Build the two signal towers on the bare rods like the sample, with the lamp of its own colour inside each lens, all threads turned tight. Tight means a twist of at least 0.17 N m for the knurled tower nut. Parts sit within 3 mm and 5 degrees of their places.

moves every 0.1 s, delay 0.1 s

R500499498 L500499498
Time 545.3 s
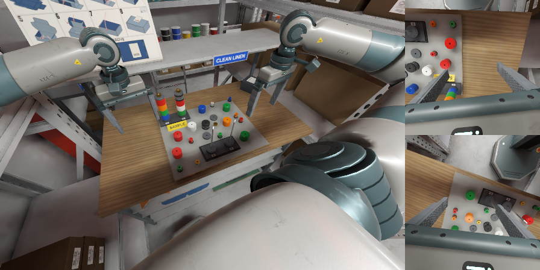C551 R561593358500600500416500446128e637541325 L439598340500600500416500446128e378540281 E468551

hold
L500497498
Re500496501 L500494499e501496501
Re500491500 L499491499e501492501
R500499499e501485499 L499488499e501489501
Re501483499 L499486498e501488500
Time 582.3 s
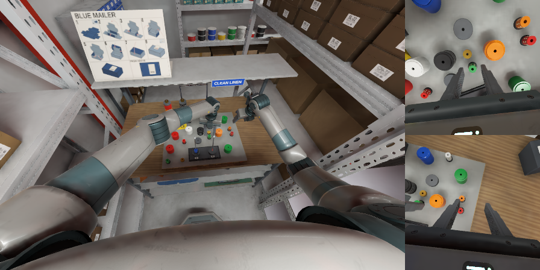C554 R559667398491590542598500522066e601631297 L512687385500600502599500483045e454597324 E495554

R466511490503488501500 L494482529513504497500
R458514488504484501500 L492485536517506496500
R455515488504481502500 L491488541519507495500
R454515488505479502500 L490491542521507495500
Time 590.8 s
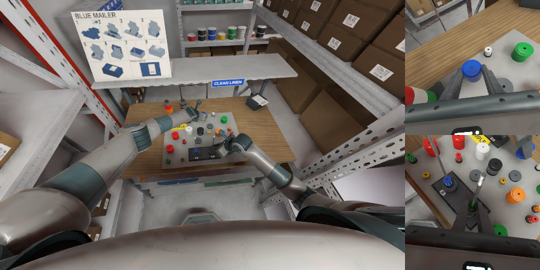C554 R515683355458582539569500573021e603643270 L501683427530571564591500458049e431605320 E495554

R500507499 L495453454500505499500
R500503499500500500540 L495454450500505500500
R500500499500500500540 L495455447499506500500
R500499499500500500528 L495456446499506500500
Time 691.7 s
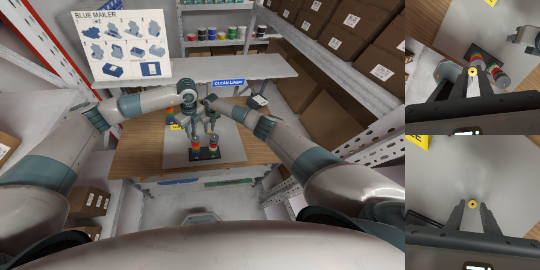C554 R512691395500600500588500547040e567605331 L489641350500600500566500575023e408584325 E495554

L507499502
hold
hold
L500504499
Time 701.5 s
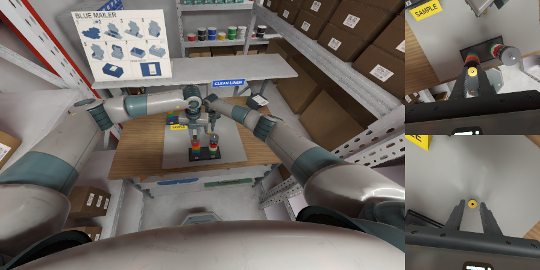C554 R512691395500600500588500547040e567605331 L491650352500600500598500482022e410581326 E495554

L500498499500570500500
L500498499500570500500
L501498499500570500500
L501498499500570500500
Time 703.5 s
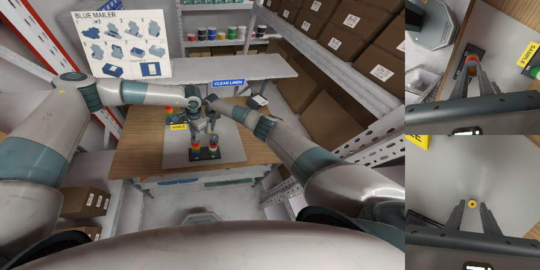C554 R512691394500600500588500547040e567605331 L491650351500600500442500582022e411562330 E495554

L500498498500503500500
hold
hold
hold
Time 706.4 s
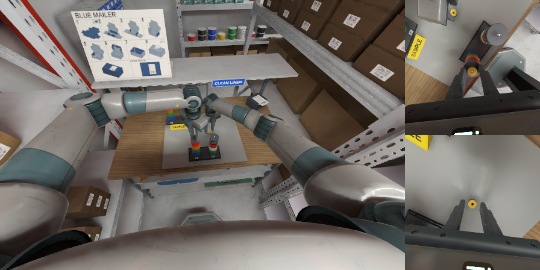C554 R512691395500600500588500547040e567605331 L490649351500600500587500451034e409579327 E495554

L500500499500428500500
L500499499500428500500
L500499498500428500500
L500499498500428500500
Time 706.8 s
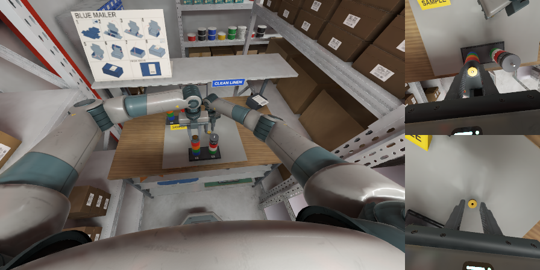C554 R512691395500600500588500547040e567605331 L490650352500600500595500530034e410584325 E495554

L500500498500428501500
L500499499500436501500
L500499499500449501500
L500499499500466500500
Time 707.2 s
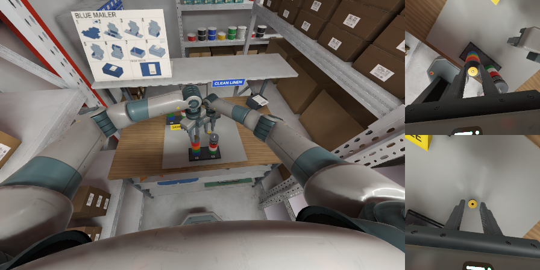C554 R512691395500600500588500547040e567605331 L491650351500600500553500585034e411589323 E495554

hold
hold
hold
hold
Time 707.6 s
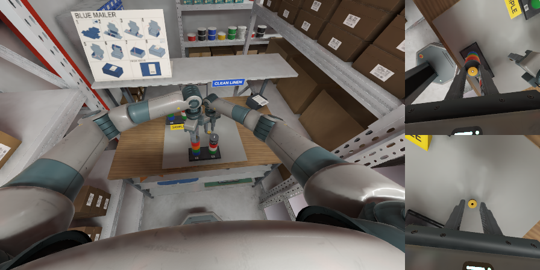C554 R512691395500600500588500547040e567605331 L491650351500600500526500597034e411592323 E495554

L500499499501500500480
hold
hold
L500499498500500500500
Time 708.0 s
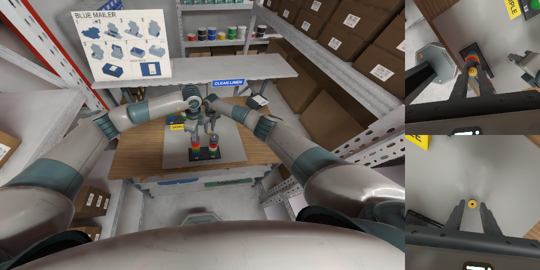C554 R512691394500600500588500547040e567605331 L491650351500600500526500597022e411592322 E495554

L500499498500504500500
L500499498500522500500
L500499498500543500500
L500499499500559500500
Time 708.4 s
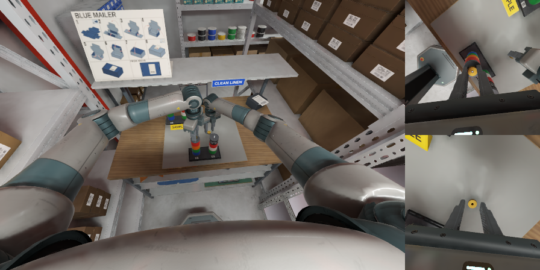C554 R512691394500600500588500547040e567605331 L491650351500600500544500590022e411590323 E495554

L500499499500566500500
L500499499500567500500e498479507
L500499499500568500500
L500499499500569500500
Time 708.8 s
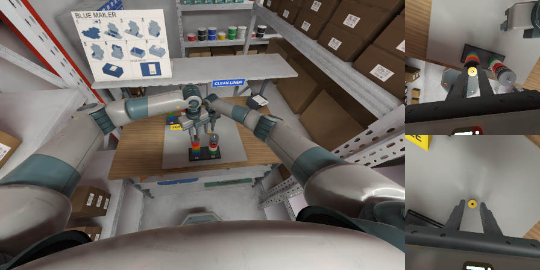C554 R512691395500600500588500547040e567605331 L491650352500600500590500544022e410586325 E495554

L500499499500569500500
L500499499501569500500
L500499499501569500500
L500499499500569500500
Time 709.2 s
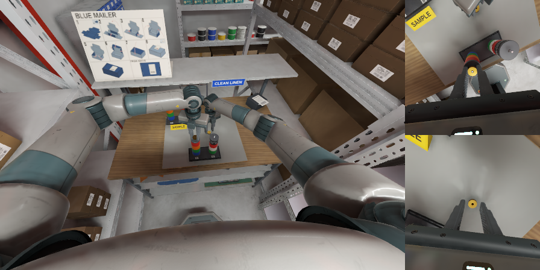C554 R512691395500600500588500547040e567605331 L490650351500600500591500458022e409578327 E495554

L500499499500569500500
L500498499500569500500
L500498499500569500500
L501498499500568500500
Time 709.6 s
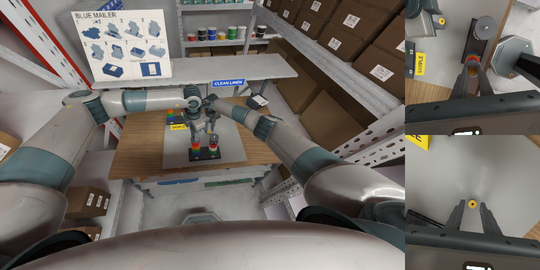C554 R512691395500600500588500547040e567605331 L490650352500600500534500406022e409574328 E495554

L501498498500568500500
L501498498500569500500
L501498498500569500500
L501498498500569500500
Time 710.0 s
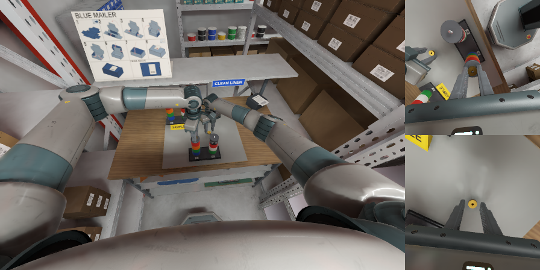C554 R512691394500600500588500547040e567605331 L491650351500600500467500406022e410571328 E495554

L500498498500569500500
L500498498500569500500
L500498498500569500500
L500498498500569500500
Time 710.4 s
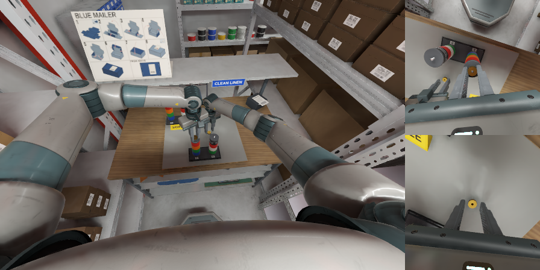C554 R512691394500600500588500547040e567605331 L490650351500600500406500466022e410567329 E495554

L500498498500569500500
L500498498500569500500
L500498498500569500500
L500498498500569500500
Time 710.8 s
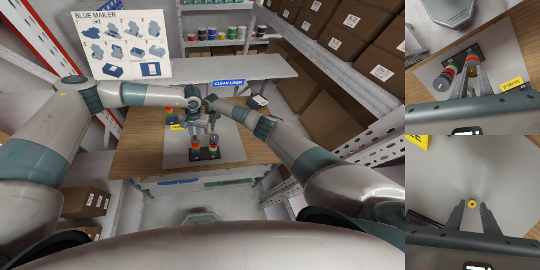C554 R512691394500600500588500547040e567605331 L491650351500600500409500542022e410564330 E495554

L500498498500565500500e502489502
L500498498500547500500
L500498498500526500500
hold
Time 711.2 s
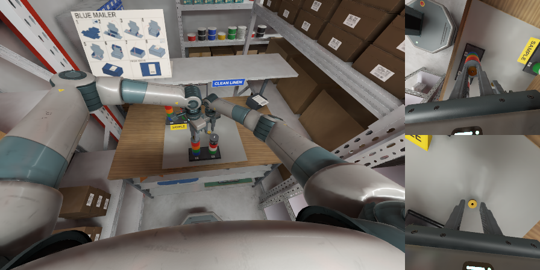C554 R512691394500600500588500547040e567605331 L491650351500600500446500584022e411561330 E495554

hold
hold
hold
L500498498500500500512
hold
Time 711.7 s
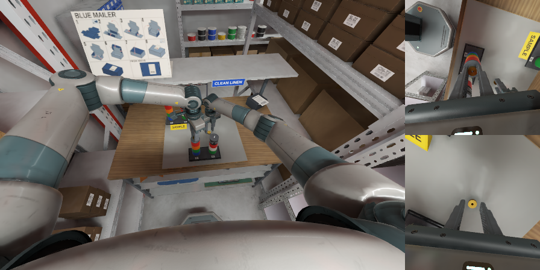C554 R512691394500600500588500547040e567605331 L491650351500600500450500587023e411561330 E495554

hold
hold
L499500500500487500500
L499500499500466500500
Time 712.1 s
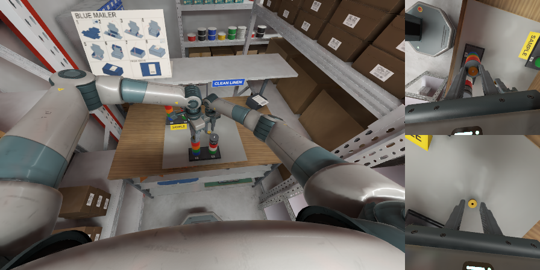C554 R512691395500600500588500547040e567605331 L491650351500600500450500586034e411561331 E495554

L500499499500446500500
L500499498500434500500
L500499499500430500500
L500499499500428500500
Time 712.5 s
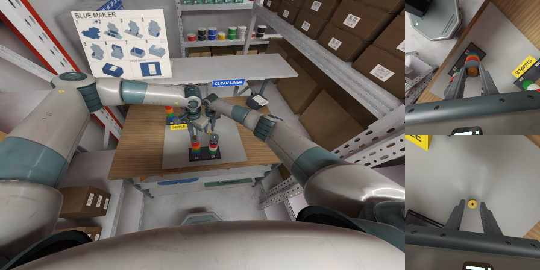C554 R512691395500600500588500547040e567605331 L491650351500600500410500544034e410563330 E495554

L500499499500428500500
L499499499500428500500
L500499499500428500500
L500499498500428500500
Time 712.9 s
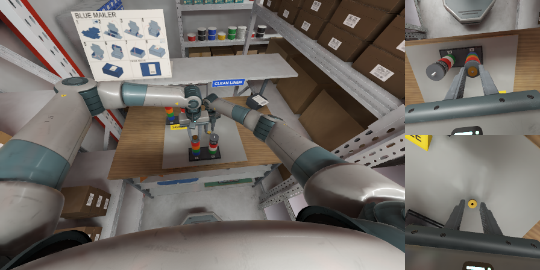C554 R512691395500600500588500547040e567605331 L491650351500600500403500474034e410566330 E495554

L500500498500428500500
L500499499500428500500
L500499499500428500500e500510498
L500499499501428500500
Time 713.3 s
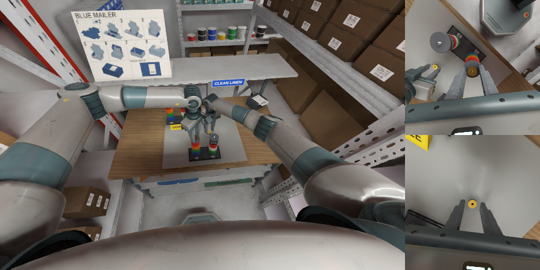C554 R512691395500600500588500547040e567605331 L490650351500600500463500407034e409571329 E495554

L500499499501428500500
L500499499500428500500
L500499498500428500500
L500499499500428500500
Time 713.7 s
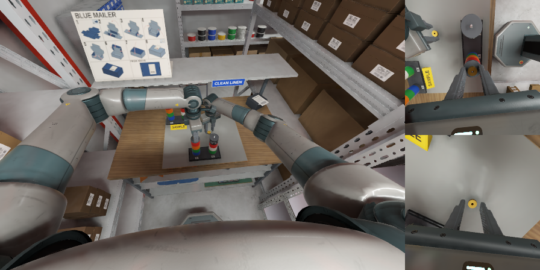C554 R512691395500600500588500547040e567605331 L491650351500600500542500409034e409575328 E495554

L500499499500428500500
L500500499500428500500
L500500499500428500500
L500499498500428500500
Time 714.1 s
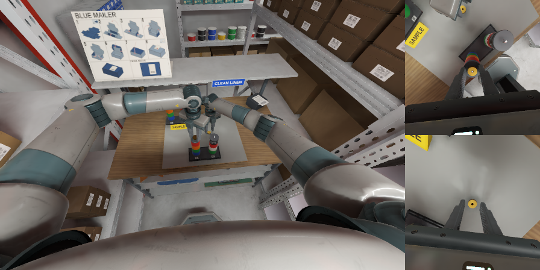C554 R512691395500600500588500547040e567605331 L490650352500600500592500460034e409579327 E495554

L500499498500428500500
L500499498500428501500
L500499499500428501500
L500499499500428501500e504515496
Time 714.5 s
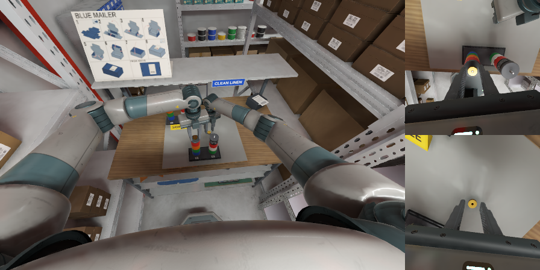C554 R512691395500600500588500547040e567605331 L491650351500600500587500549034e410586324 E495554

L500499499501436500500
L500499499500449500500
L500499499500467500500
L500499499500482500500
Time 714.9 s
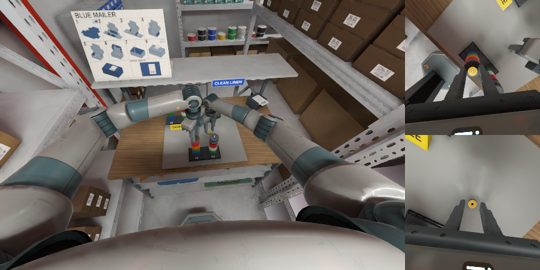C554 R512691395500600500588500547040e567605331 L491649351500600500536500593034e411590323 E495554

hold
hold
hold
hold
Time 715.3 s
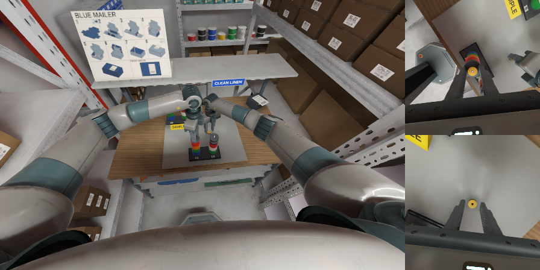C554 R512691395500600500588500547040e567605331 L491649351500600500526500597034e411590323 E495554

L500499499500500500480
hold
hold
hold
L500499498500512500500
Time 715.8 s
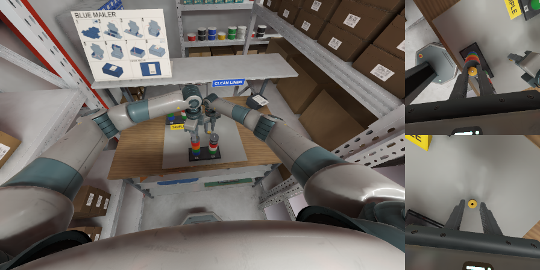C554 R512691395500600500588500547040e567605331 L491649352500600500526500597022e411590323 E495554

L500499498500533500490
L500499498500552500500
L500499499500563500500
L500499499500567500500
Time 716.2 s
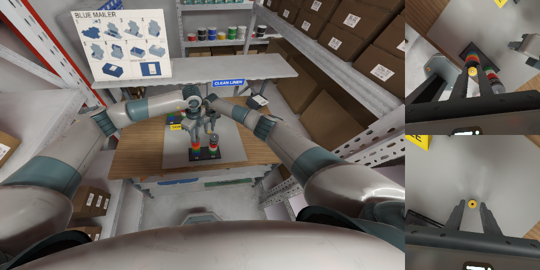C554 R512691395500600500588500547040e567605331 L491649351500600500567500574022e410587324 E495554

L500499499500568500500
L500499499500569500500
L500499499501569500500
L500499499501569500500
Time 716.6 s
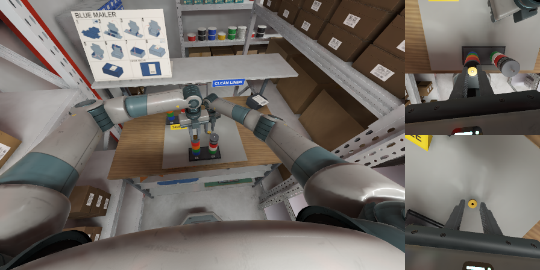C554 R512691395500600500588500547040e567605331 L491649352500600500600500506022e410581326 E495554

L500499499500569500500
L500499499500569500500
L500499499500569500500
L500499499500569500500
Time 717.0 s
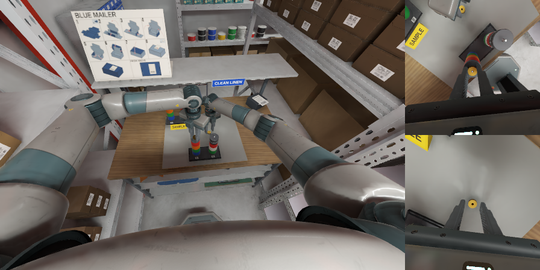C554 R512691395500600500588500547040e567605331 L490649352500600500574500433022e409577327 E495554

L500499499500569500500
L500499499500569500500e502485504
L501499499500569500500
L501499498500569500500
